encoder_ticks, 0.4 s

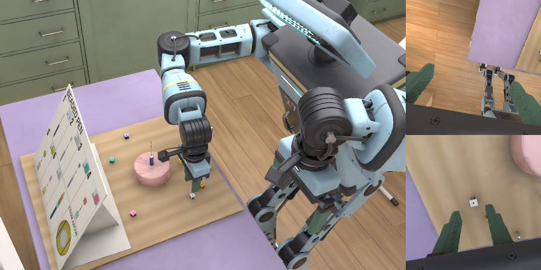R joints 111 17 -96 99 -94 84 -98, 453 -23 83, 0 0 -100, 0 -100 0, 36. L joints 5 139 39 86 135 -101 25, 441 351 457, 0 0 -100, 0 -100 0, 110. Torso joints 431. Base. Camera 839 694 1109, -35 -61 -71, -90 44 6
3314,2245,958,3180,983,3000,938,36,2107,3624,2488,3022,3587,896,2334,110,431,0,0,2048

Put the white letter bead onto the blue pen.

3307,2245,952,3180,974,2992,940,36,2107,3624,2488,3022,3587,896,2334,110,431,0,0,2048
